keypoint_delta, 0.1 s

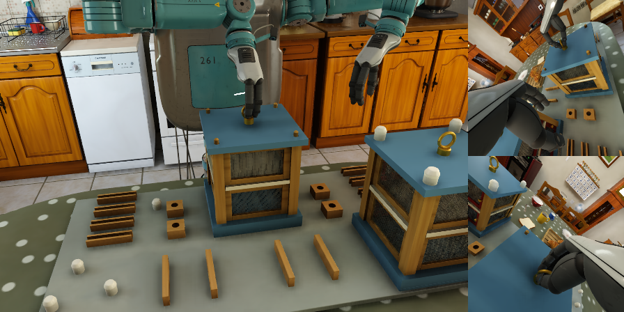R 31 318 792, 0 100 0, 11 0 -99, 3, tips 15 39 123, 21 55 124, 4 58 124. L 296 306 848, 0 100 0, 65 0 76, 60, tips 15 -9 125, 21 -84 126, 4 -84 125. Base. Camera 591, -1 48 88, 100 3 0

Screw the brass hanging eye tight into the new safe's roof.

R500500496507499496489499506t501502499i500499500m500499500 L500500500503500503497500496t500500500i500500500m500500500 B500500500
